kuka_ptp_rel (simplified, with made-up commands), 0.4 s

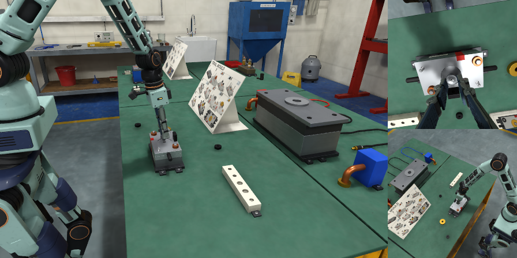R joints 14 36 27 120 -42 24 37, 479 63 111, 14 1 -99, -13 99 0, 24. Torso joints 428. Base. Camera 361 -832 552, 23 87 -43, 97 -25 0

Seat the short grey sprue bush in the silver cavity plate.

PTP_REL {A1 -1.22, A2 1.09, A3 -1.66, A4 -0.09, A5 -1.06, A6 -1.57, A7 1.20}
GRIP(0.0)
